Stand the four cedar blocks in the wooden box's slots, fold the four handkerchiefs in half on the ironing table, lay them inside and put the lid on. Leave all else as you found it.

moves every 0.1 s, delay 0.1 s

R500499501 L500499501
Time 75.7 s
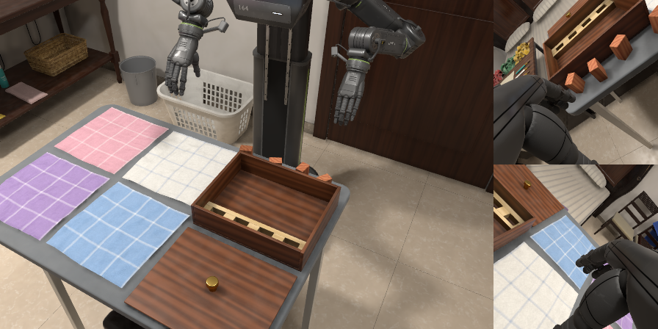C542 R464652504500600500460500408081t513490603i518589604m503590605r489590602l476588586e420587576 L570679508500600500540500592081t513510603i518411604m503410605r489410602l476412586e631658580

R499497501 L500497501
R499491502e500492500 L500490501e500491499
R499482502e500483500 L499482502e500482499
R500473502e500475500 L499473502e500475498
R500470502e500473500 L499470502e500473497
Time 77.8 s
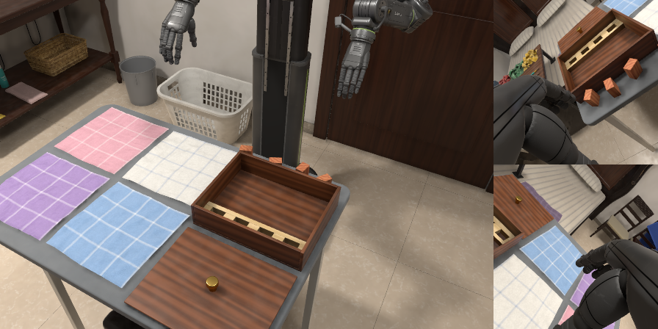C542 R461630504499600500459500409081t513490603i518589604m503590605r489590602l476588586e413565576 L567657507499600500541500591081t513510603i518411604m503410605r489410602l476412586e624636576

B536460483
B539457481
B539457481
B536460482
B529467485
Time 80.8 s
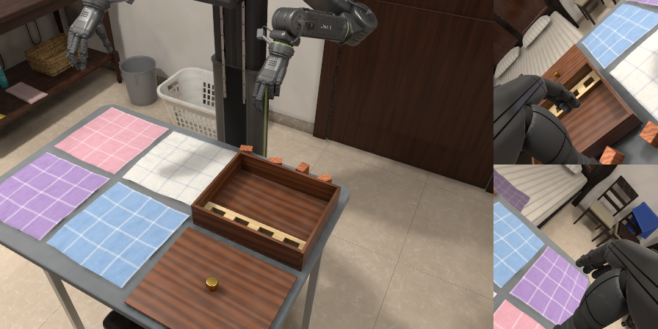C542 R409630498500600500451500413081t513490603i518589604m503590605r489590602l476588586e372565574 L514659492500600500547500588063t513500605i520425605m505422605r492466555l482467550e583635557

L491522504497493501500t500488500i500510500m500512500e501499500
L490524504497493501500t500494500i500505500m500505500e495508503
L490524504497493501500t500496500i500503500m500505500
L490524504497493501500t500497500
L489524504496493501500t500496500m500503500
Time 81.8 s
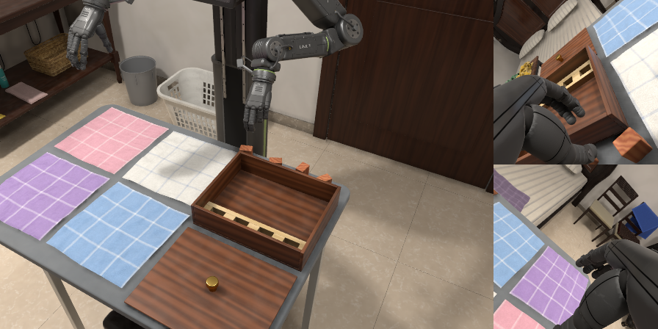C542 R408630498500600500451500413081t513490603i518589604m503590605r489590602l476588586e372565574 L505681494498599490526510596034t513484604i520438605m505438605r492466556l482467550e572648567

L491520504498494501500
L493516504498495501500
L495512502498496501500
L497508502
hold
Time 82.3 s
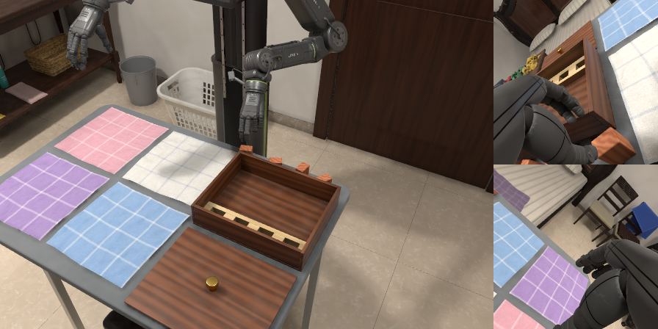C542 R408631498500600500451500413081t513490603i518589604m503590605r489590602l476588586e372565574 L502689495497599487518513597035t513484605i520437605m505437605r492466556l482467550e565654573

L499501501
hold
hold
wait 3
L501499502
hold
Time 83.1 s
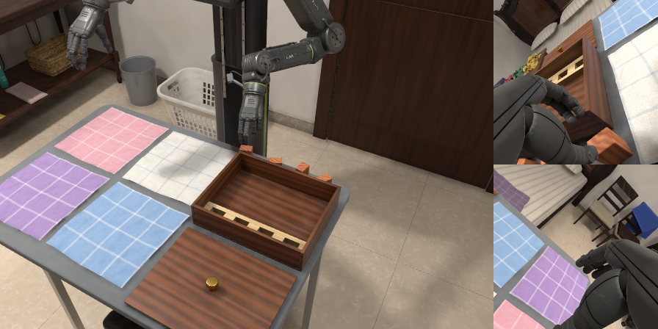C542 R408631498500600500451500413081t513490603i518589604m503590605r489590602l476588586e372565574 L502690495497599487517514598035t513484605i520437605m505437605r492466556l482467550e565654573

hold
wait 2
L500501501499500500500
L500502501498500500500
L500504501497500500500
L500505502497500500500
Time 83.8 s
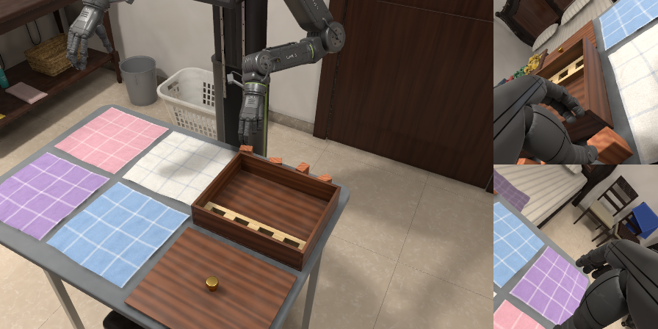C542 R408631498500600500451500413081t513490603i518589604m503590605r489590602l476588586e372565574 L502691495497599485517515597035t513484605i520437605m505437605r492466556l482467550e565654574

L500506502496500501500
L500507502496500501500
L501507501496500501500
L501507501496500500500
L500506501497500500500
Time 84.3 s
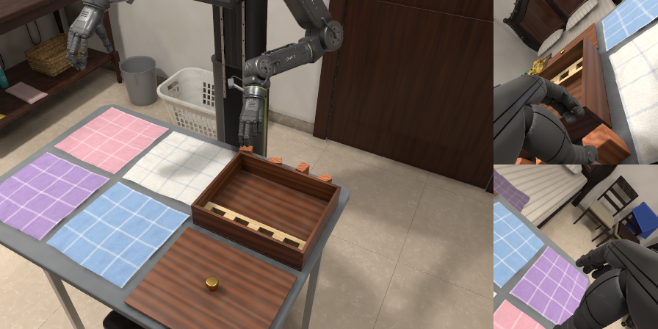C542 R408630498500600500451500413081t513490603i518589604m503590605r489590602l476588586e372565574 L502694495497598478517522596035t513484605i520437605m505437605r492466556l482467550e564654578

L500506501497500500500
L500506501497500501500
L501506501
L500506501498500500500
L500506501
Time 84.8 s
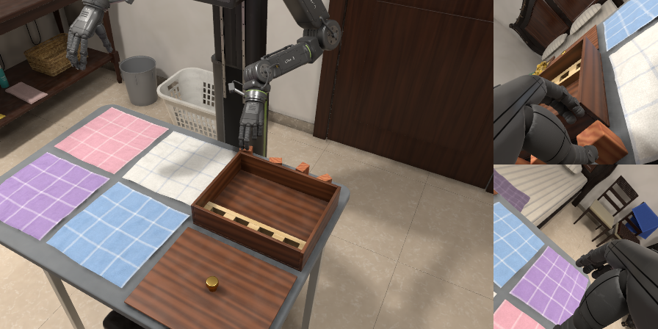C542 R408631498500600500451500413081t513490603i518589604m503590605r489590602l476588586e372565574 L502697495496597475517525595035t513484605i520437605m505437605r492466556l482467550e563654580

L500507501499500500500
L500506501
L500506501
L500506501
L500506501
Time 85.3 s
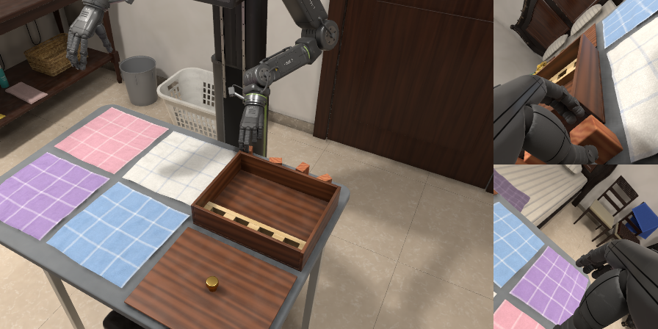C542 R408631498500600500451500413081t513490603i518589604m503590605r489590602l476588586e372565574 L502700495496597475517526595035t513484605i520437605m505437605r492466556l482467550e561655581

L500506501
L500505501
hold
hold
hold
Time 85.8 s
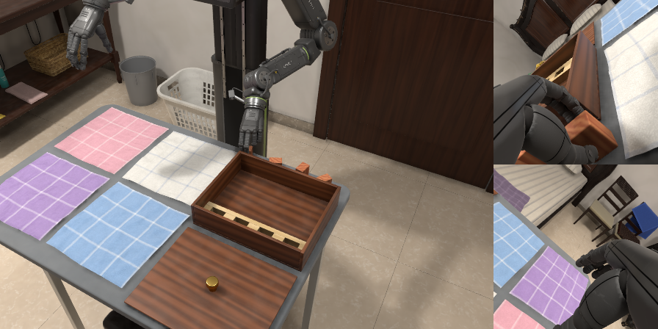C542 R408631498500600500451500413081t513490603i518589604m503590605r489590602l476588586e372565574 L502702495496597475517526595035t513484605i520437605m505437605r492466556l482467550e561655581

Lt500495500i500504500m500504500
Lm500505500
Lt500495500i500504500m500505500
Lt500495500i500504500m500505500
Lt500496500i500504500m500505500
Lt500501500i500505500m500503500
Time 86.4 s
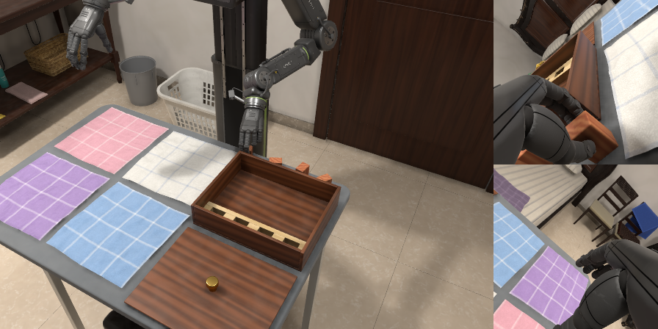C542 R408631498500600500451500413081t513490603i518589604m503590605r489590602l476588586e372565574 L502702495496597475517526595023t513479605i520443605m505444606r492466556l482467550e561655581

Lt500496499i500501500r500500499
Lt501490497i500502499m500503498r500500498l501500499
Lt501484496i499504499m500505498r500500497l501500498
Lt501486496i499505498
Li499507498m500507497r500500498l501500498
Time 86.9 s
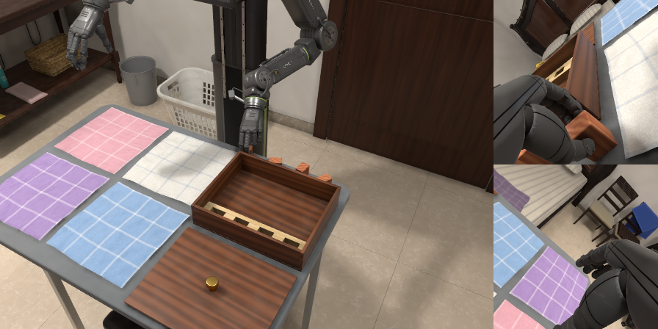C542 R408631498500600500451500413081t513490603i518589604m503590605r489590602l476588586e372565574 L502702495496597475517526595020t513476604i520444605m505444605r492466553l482467548e561655581

Lr500500498l500500498
Lr500500498
Lm499506498r500500498l500500498
hold
Lr500500498l500499498
L501498501
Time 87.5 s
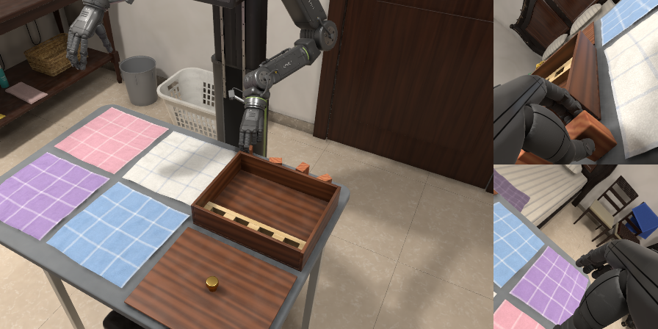C542 R408631498500600500451500413081t513490603i518589604m503590605r489590602l476588586e372565574 L502702495496597475517526595020t513477604i520444605m505445605r492467550l482467545e561655581

L501493501
L500486501r500499498l500499499
L500478501
L500472501500501500500e510495492
L500464501500502500500e515492488
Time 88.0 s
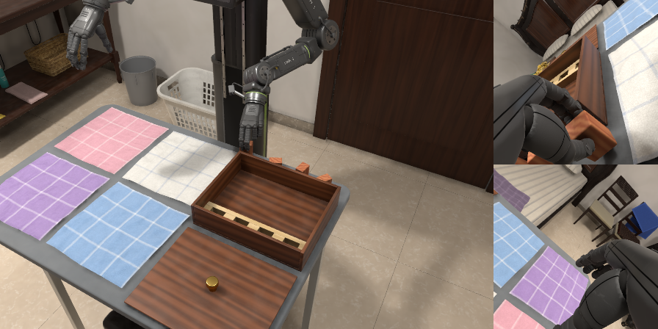C542 R408631498500600500451500413081t513490603i518589604m503590605r489590602l476588586e372565574 L502695495496597475517526595020t513477604i520444605m505445605r492466548l482465543e563654580

L500460500500504500500r499499499
L499459497500506500500
L497464490501507500500
L494473481501507500500
L492483471501507500500
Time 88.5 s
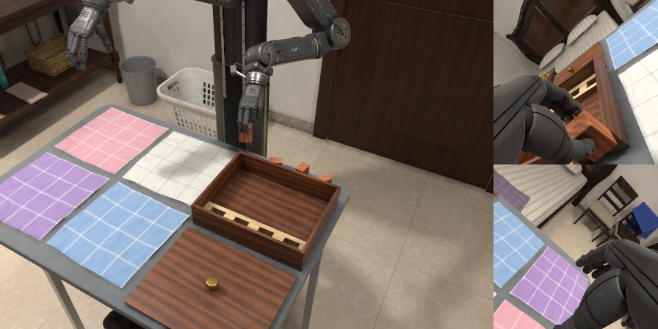C542 R408630498500600500451500413081t513490603i518589604m503590605r489590602l476588586e372565574 L500679490494597476527525593020t513477604i520444605m505445605r491465547l482465543e569651570

L490492463501506500500
L488498458501506500500
L487501456501506500500
L488501455500507500500
L487501456500507500500
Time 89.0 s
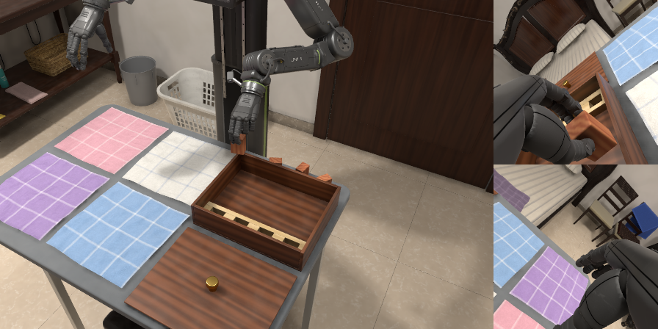C542 R408631498500600500451500413081t513490603i518589604m503590605r489590602l476588586e372565574 L495678473492597479535523591020t513477604i520444605m505445605r491465547l482465543e566651550

L488501456500507500500
L487501456500506500500
L487501455500506500500
L486502456501506500500
L487504459501506500500
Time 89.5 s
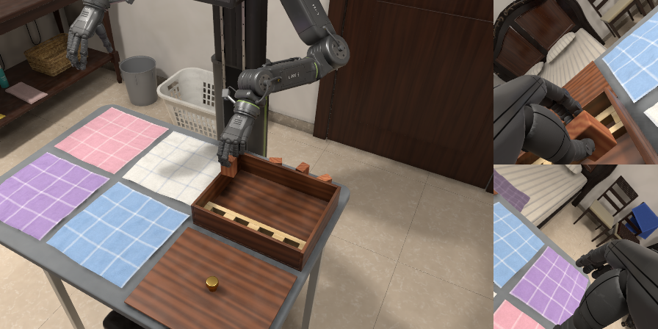C542 R409631498500600500451500413081t513490603i518589604m503590605r489590602l476588586e372565574 L489679452491598481544521587020t513477604i520444605m505445605r491465547l482465543e559648532

L488510466500504500500
L489515473499503500500
L490518481
L492518487
L493516492t500487496r500499500
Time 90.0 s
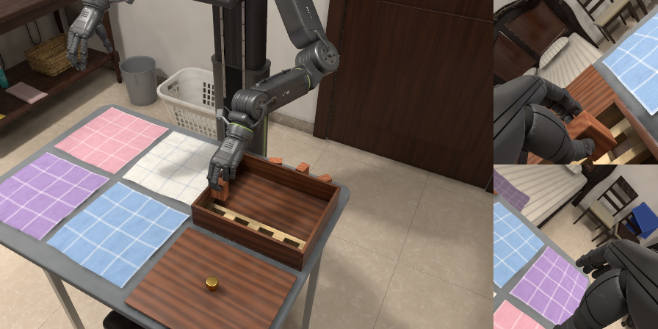C542 R409630498500600500451500413081t513490603i518589604m503590605r489590602l476588586e372565574 L484687439490598482548521585020t513477604i520444605m505445605r491465547l482465543e550648524

L495511494
hold
hold
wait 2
L500501502
L500503502500500501500
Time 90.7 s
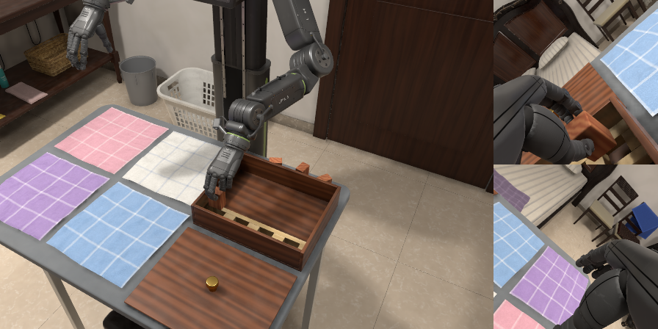C542 R409630498500600500451500413081t513490603i518589604m503590605r489590602l476588586e372565574 L484689437490598481548521585020t512477604i520444605m505444605r491464547l482465543e547648523

L500505502499500501500
L500506502
L500506502
L500506502499500501500
L499506502
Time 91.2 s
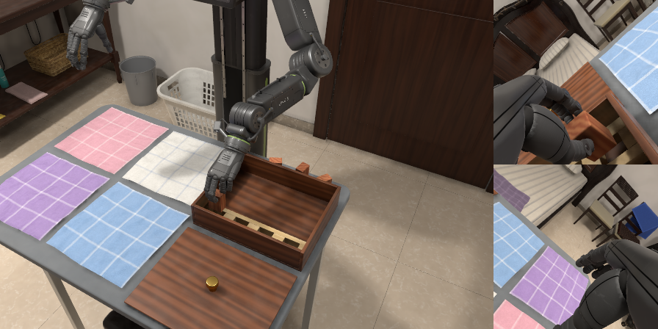C542 R408631498500600500451500413081t513490603i518589604m503590605r489590602l476588586e372565574 L484691438489597480548523585020t512477604i520444605m505444605r491464547l482465543e547649524

L499506502499501501500
L499505502
L500505501499500500500
L500505501
L500506501499500500500
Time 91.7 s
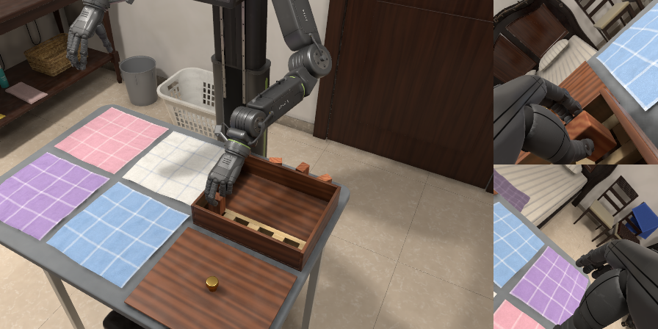C542 R408631498500600500451500413081t513490603i518589604m503590605r489590602l476588586e372565574 L483695438488597479548524584020t512477604i520444605m505444605r491464547l482465543e546650525

L500506501
L499506501
L500499501
Lt501489497i499508498
hold
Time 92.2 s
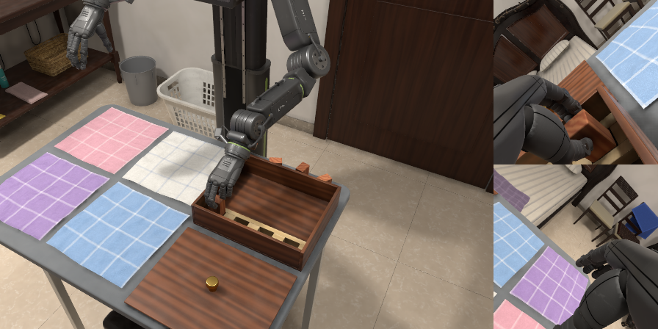C542 R408630498500600500451500413081t513490603i518589604m503590605r489590602l476588586e372565574 L483696438488597479548525584020t512476604i520443605m505443605r491464547l482465543e546650525

L500499501
hold
hold
hold
L499499500
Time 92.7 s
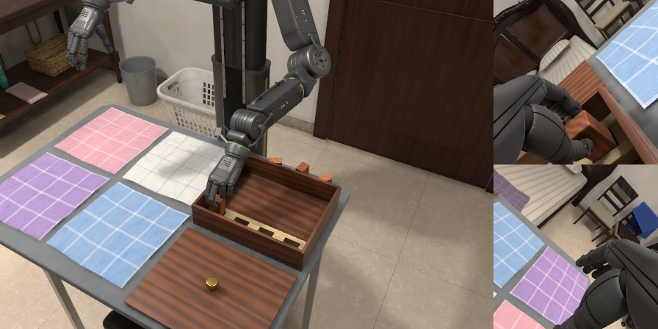C542 R409630498500600500451500413081t513490603i518589604m503590605r489590602l476588586e372565574 L483696438488597479548525584020t512476604i520444605m505444605r491464547l482465543e546650525

hold
L499501500
L499503501
L500504501t502488497
L500505501
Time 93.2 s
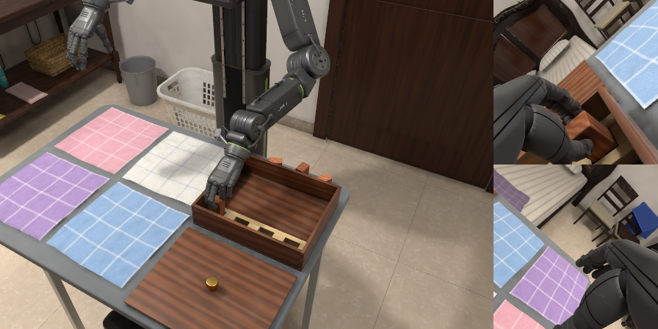C542 R408631498500600500451500413081t513490603i518589604m503590605r489590602l476588586e372565574 L483697437487597479548525584020t512477604i520444605m505444605r491464547l482465543e545651525

L500506501
L500506501
hold
L500501501
hold
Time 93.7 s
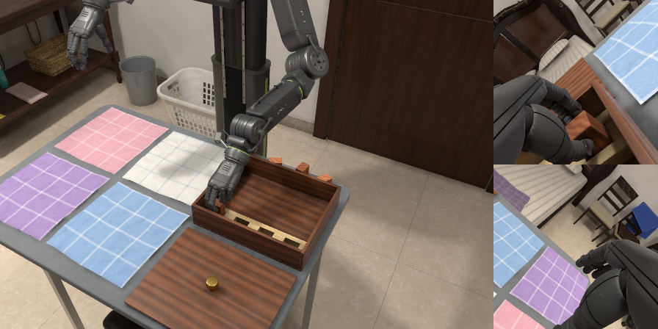C542 R408631498500600500451500413081t513490603i518589604m503590605r489590602l476588586e372565574 L483699437487597479548525584020t512477604i520445605m505445605r491464547l482465543e545651525

hold
Lt502489497i499505498m500505498
Lt501495499i500502499m500502499
L500499502t500501500i500499500m500499500
hold
Lt500501500i500498500m500498500
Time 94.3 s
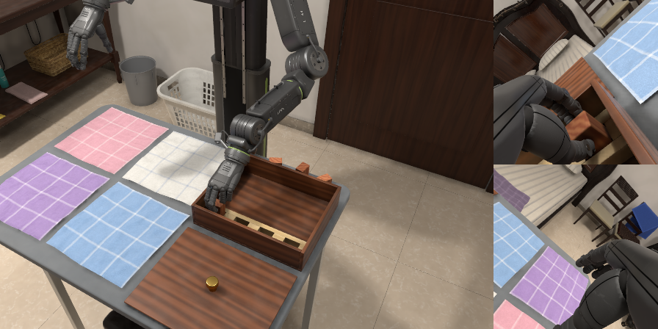C542 R409631498500600500451500413081t513490603i518589604m503590605r489590602l476588586e372565574 L483699437488597479548525584023t513479604i520444605m505444605r491464547l482465543e545651525

Lt500502500i500498500m500497500
Li500498500
Lm500497500
hold
Lm500496501
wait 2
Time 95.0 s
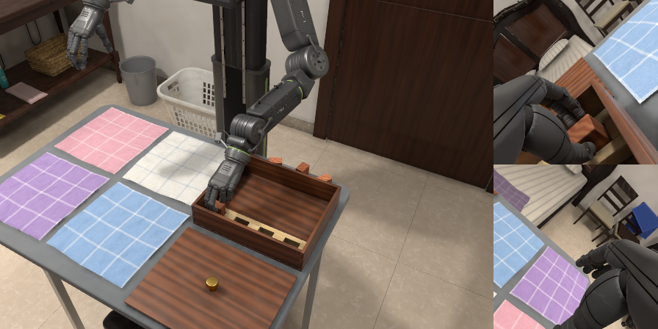C542 R409630498500600500451500413081t513490603i518589604m503590605r489590602l476588586e372565574 L483699437488597479548525584027t512481604i520441605m505442605r491464547l482465543e545651525

Lm500496501
Lm500495501
hold
hold
L499494501
L500488502
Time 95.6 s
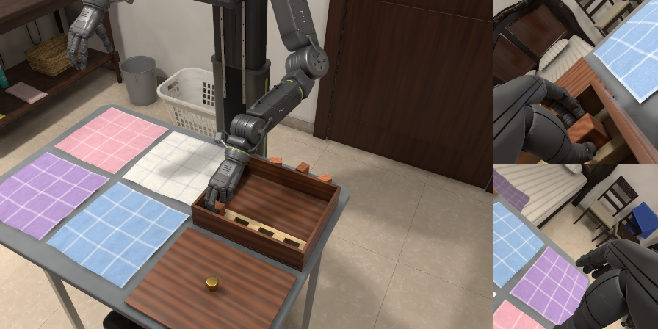C542 R409631498500600500451500413081t513490603i518589604m503590605r489590602l476588586e372565574 L483699437487597479548525584028t512481604i520441605m505440605r491464547l482465543e545651525

L501480503
L503475506m500499500r500500501l500500501
L506471511m500502499
L510470517500499500500i500499500r500502505l500502504
L518477524500495500500m500502500r500501503l500501503
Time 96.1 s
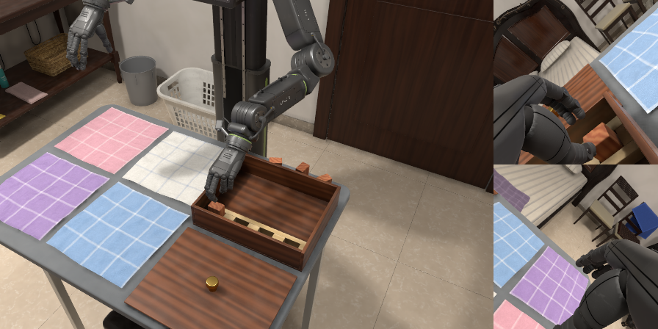C542 R408631498500600500451500413081t513490603i518589604m503590605r489590602l476588586e372565574 L485688440488597478548525584029t512481604i520441605m505439605r491465549l482466545e551649527

L523486530500492500500r500502504
L528494533499490500500r500501503l501500501
L529497534499490500500l501500501
L530499534500489500500r500500502l500500501
L531499534500489500500l500500501
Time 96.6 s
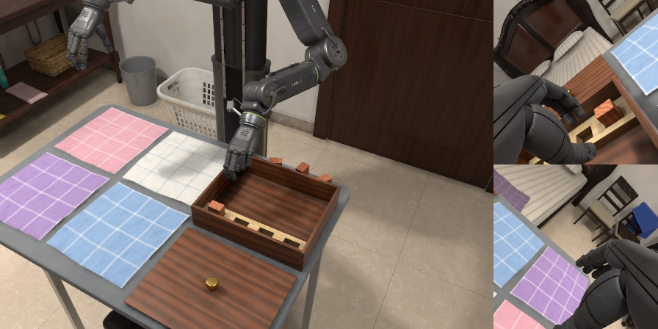C542 R409630498500600500451500413081t513490603i518589604m503590605r489590602l476588586e372565574 L497684454490597476535526590028t512481604i520440605m505440605r492467554l482466548e561651541

L531500535500488500500r500500501l500500501
L531499535499488500500l500500501
L531500535499488500500
L531500534499489500500
L531500534499489499500l501500501
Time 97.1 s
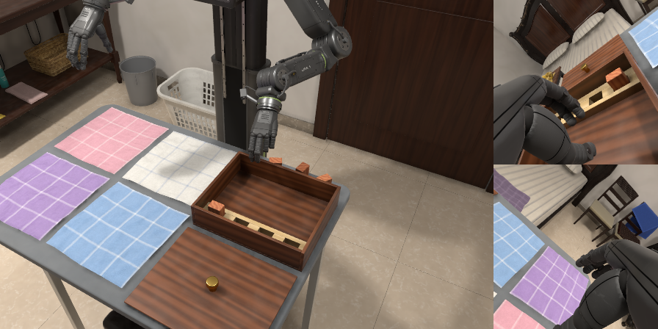C542 R409630498500600500451500413081t513490603i518589604m503590605r489590602l476588586e372565574 L511684469494596474519527594028t512481604i520440605m505440605r492467555l481466549e568652560

L530500534500488499500
L526504530500490499500
L521509524500492500500l500501501
L513515515500495500500e497500521
L506519508500497500500e495502512
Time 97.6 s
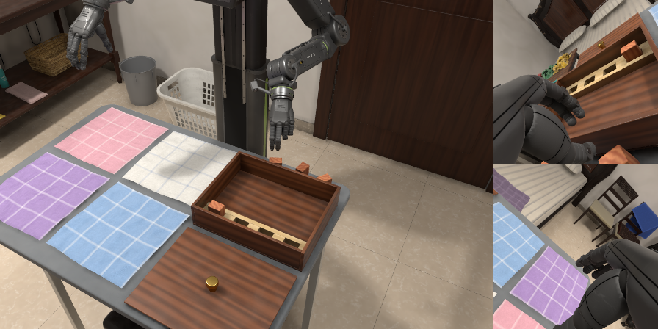C542 R408630498500600500451500413081t513490603i518589604m503590605r489590602l476588586e372565574 L522686481498596473505527596028t512481604i520440605m505440605r492467555l482467550e568651577

L502519503
L501516502
L500509502
hold
hold
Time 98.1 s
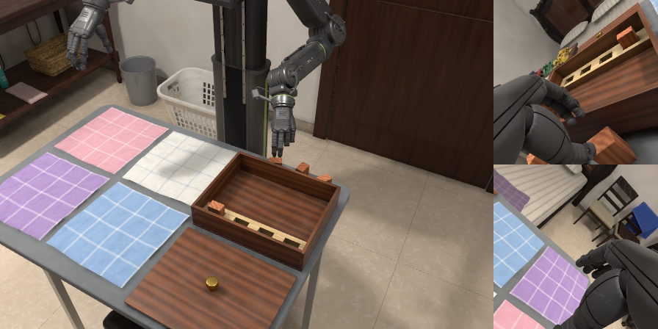C542 R408631498500600500451500413081t513490603i518589604m503590605r489590602l476588586e372565574 L523692481498596473505527596028t512481604i520440605m505440605r492467555l482467550e566652579

hold
hold
L500502501
L500504501
L500506501
L501506501
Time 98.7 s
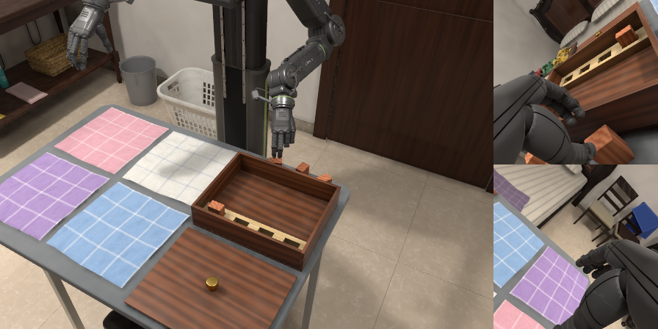C542 R408631498500600500451500413081t513490603i518589604m503590605r489590602l476588586e372565574 L523694481498596473505527596028t512481604i520440605m505440605r492467555l482467550e566652579

L500506501
L500506501499500499500
L500506501
L500506502
L500506502
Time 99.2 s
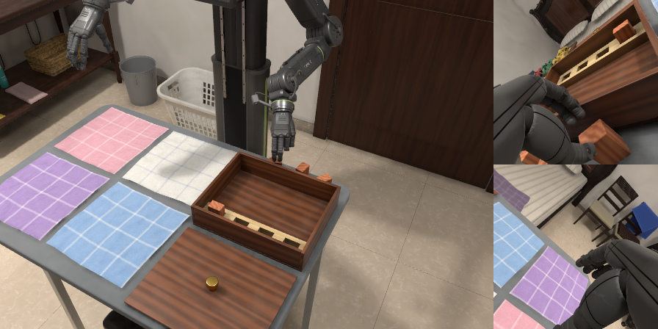C542 R408631498500600500451500413081t513490603i518589604m503590605r489590602l476588586e372565574 L523697481499596472505528596028t512481604i520440605m505440605r492467555l482467550e564653580

L500506501
L500506501
L500506501
L500506501
L500506501
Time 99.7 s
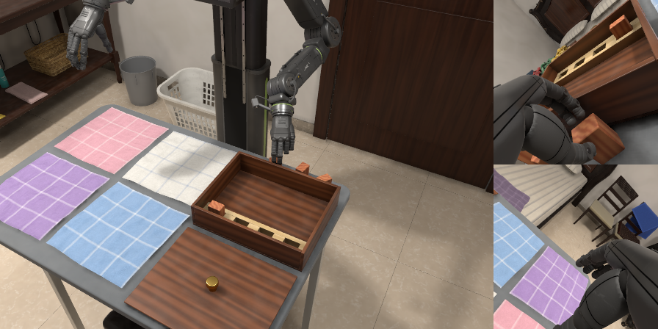C542 R408631498500600500451500413081t513490603i518589604m503590605r489590602l476588586e372565574 L523700481499596472505528596028t512481604i520440605m505440605r492467555l482467550e563654580

L500506501
L500505501
hold
hold
hold
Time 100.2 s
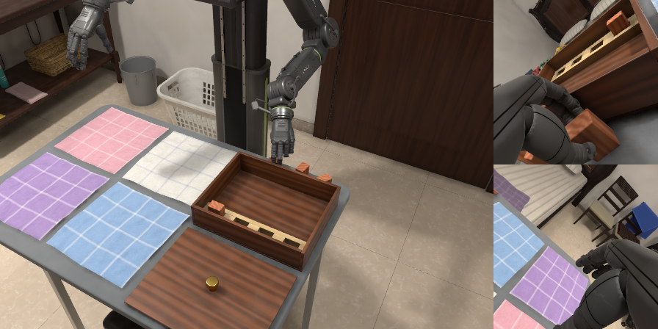C542 R408631498500600500451500413081t513490603i518589604m503590605r489590602l476588586e372565574 L523702481499596472505528596028t512481604i520440605m505440605r492467555l482467550e562654580

Lm500501500
Lt500496500i500503500m500505500
hold
Lt500496500i500503500m500505500
Lt500501500i500503500m500500499
Li500504500
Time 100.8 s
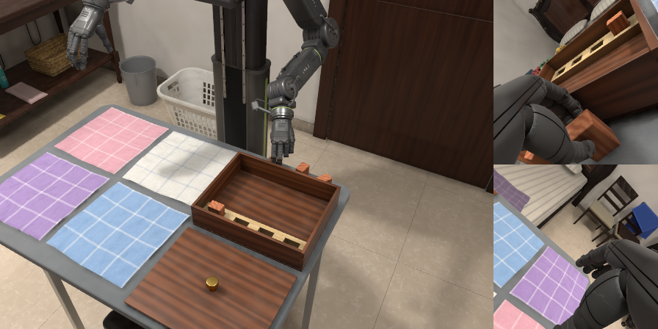C542 R408631498500600500451500413081t513490603i518589604m503590605r489590602l476588586e372565574 L523702481499596472505528596023t513479605i520443605m505444606r492467555l482467550e562654580

hold
Lt500495499i500499500m500502500l500500499
Lt501489498i500501499m500505499r500499499l500500498
Lt501485496i499504498m500507498r500500497l501500498
Lt501487497i499506499l501499498
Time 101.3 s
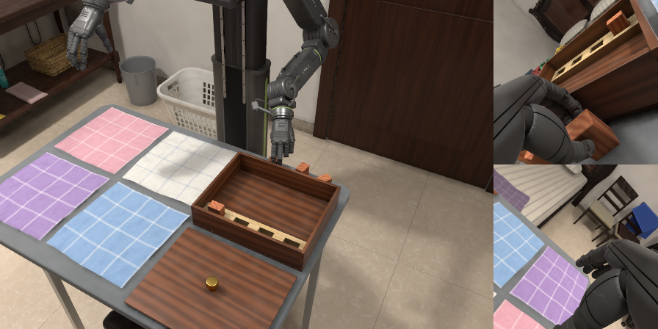C542 R408631498500600500451500413081t513490603i518589604m503590605r489590602l476588586e372565574 L523702481499596472505528596020t513477604i520444605m505444605r492466553l482467548e562654580

Li499506499r500500498l501499498
Lr500500498l501500498
Lm500507498r500500498l500500498
Lr500500498l500500498
hold
Lr500499498l500500498
L500496501
L500491501
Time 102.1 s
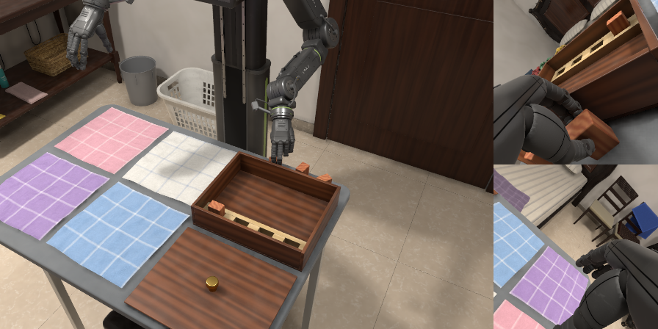C542 R408631498500600500451500413081t513490603i518589604m503590605r489590602l476588586e372565574 L523702481499596472505528596020t513477604i519444605m505445605r492466549l482467544e562654580

L500483501
L500476501r500499499l500499499
L501468501500502500500e518489491
L501462501501505500500
L499459499501507500500
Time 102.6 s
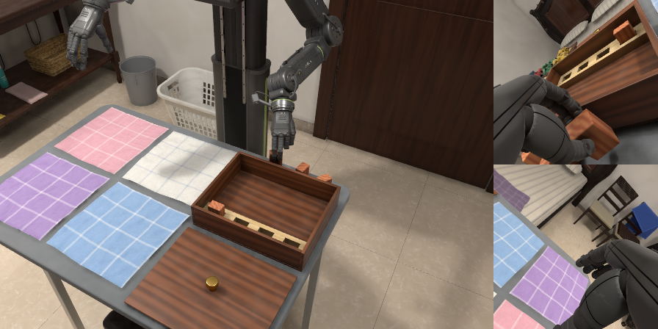C542 R408631498500600500451500413081t513490603i518589604m503590605r489590602l476588586e372565574 L523691481498596472507528596020t513477604i519444605m505445605r492465548l482466543e568650578

L497460496501508500500r499499499l500499500
L494467488501509500500
L490477479501509500500
L486487469501510500500
L483495463501509500500
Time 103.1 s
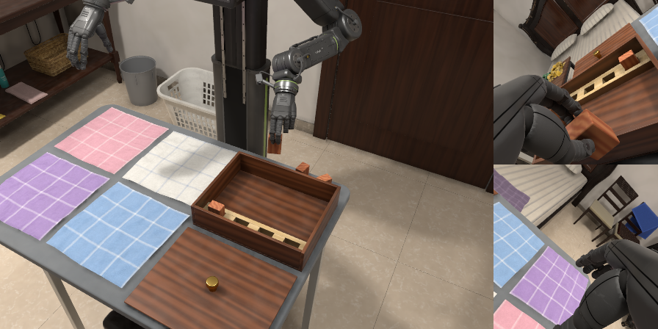C542 R409630498500600500451500413081t513490603i518589604m503590605r489590602l476588586e372565574 L520678476495597474519526595020t513477604i519444605m505445605r491464547l481465543e577644564

L482499460501509500500
L481501459501509500500
L481501458501510500500
L481501458501509500500
L481501458500509500500
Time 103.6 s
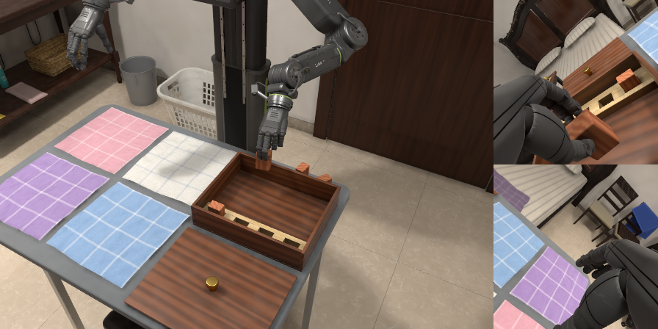C542 R409631498500600500451500413081t513490603i518589604m503590605r489590602l476588586e372565574 L512678457492597478533524592020t513477604i519444605m505445605r491464547l481465543e573641542

L480501458500509500500
L481502459500509500500
L481504461500508500500
L483510466500507500500
L485516473
